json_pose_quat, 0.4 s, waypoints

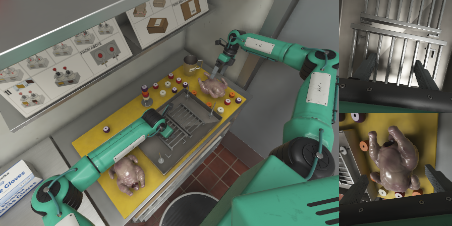R 534 -609 116, -1 41 -91, 2 -91 -41, 110. L 492 -176 71, 0 -34 -94, -100 -1 0, 73. Base. Camera 212 73 856, 38 -36 -86, -69 -72 0
{"right": {"position": [0.534, -0.609, 0.116], "rotation": [0.209, -0.978, -0.009, 0.001], "gripper": 0.110}, "left": {"position": [0.492, -0.176, 0.071], "rotation": [0.122, 0.699, -0.694, 0.125], "gripper": 0.073}, "base": [0.000, 0.000, 0.000]}

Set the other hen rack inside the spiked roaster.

{"right": {"position": [0.534, -0.609, 0.117]}, "left": {"position": [0.491, -0.155, 0.049], "rotation": [0.123, 0.696, -0.697, 0.124], "gripper": 0.062}}
